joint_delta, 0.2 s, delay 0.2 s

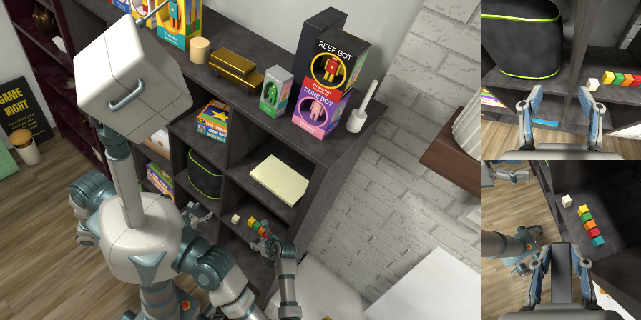R joints -23 58 10 135 -106 67 -28, 321 -268 964, 30 50 -81, 86 -51 0, 36. L joints -6 18 -57 120 -54 -63 -115, 359 22 897, 92 -8 -38, -8 -100 1, 65. Torso joints 455. Base. Camera -313 -412 2209, 59 26 -76, 51 -86 10

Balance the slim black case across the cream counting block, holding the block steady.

R531491451492469493516464 L500467490458469499519500 B500500500
